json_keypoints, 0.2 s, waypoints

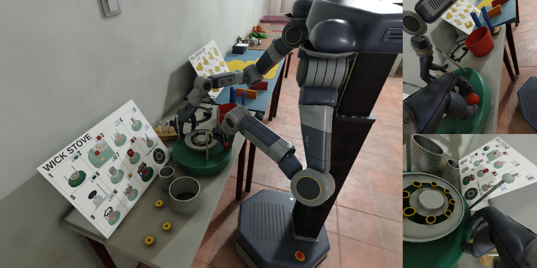R 527 -12 69, 1 1 -100, 66 75 2, 40, tips 15 19 124, 21 74 125, 4 75 125, -12 75 122, -28 77 109. L 331 78 87, 0 0 -100, -50 87 0, 27, tips 15 -25 125, 24 -67 126, 6 -67 126, -10 -40 66, -22 -39 60. Base. Camera 265 828 700, 18 -78 -59, -98 -20 -4
{"right": {"points": [525.7, -13.5, 189.4, 507.0, -34.3, 68.9, 546.9, 10.6, 69.9], "thumb": [15.1, 19.2, 124.1], "index": [21.0, 74.1, 125.1], "middle": [4.1, 74.5, 125.3], "ring": [-12.4, 75.2, 121.8], "little": [-27.5, 76.6, 109.5]}, "left": {"points": [331.3, 78.0, 207.4, 319.8, 98.4, 87.4, 343.1, 57.8, 87.4], "thumb": [15.3, -25.3, 125.0], "index": [23.6, -67.0, 125.8], "middle": [6.4, -67.1, 125.6], "ring": [-9.9, -40.0, 66.2], "little": [-21.6, -39.4, 59.5]}, "base": [0.0, 0.0, 0.000]}

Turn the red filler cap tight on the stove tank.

{"right": {"points": [524.8, -14.2, 182.9, 506.1, -35.1, 62.3, 546.5, 10.4, 63.6], "thumb": [14.5, 18.8, 125.2], "index": [20.9, 74.4, 124.5], "middle": [4.0, 74.7, 125.4], "ring": [-12.5, 75.0, 121.7], "little": [-27.4, 77.4, 108.8]}, "left": {"points": [332.3, 78.4, 207.0, 325.7, 92.1, 87.0, 339.0, 64.7, 87.0], "thumb": [16.3, -36.2, 122.0], "index": [22.6, -62.0, 123.8], "middle": [6.4, -64.1, 123.6], "ring": [-9.9, -40.0, 63.2], "little": [-20.6, -39.4, 56.5]}}
